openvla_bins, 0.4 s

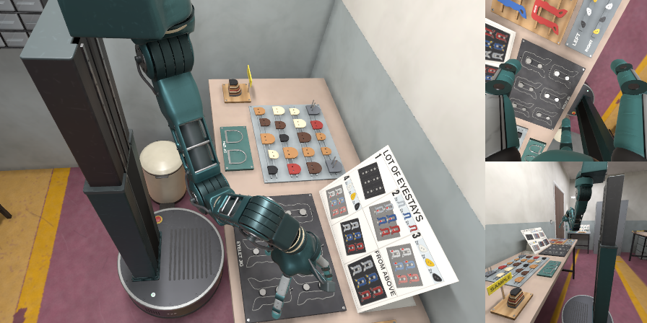R 109 264 720, 2 73 68, -100 5 -2, 148, tips 0 -84 153, 73 42 153, -73 42 153. Base. Camera 979, 10 -60 -80

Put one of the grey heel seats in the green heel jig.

129 128 128 128 128 128 255 128 128 128 128 128 128 128 128 128 138 129 153
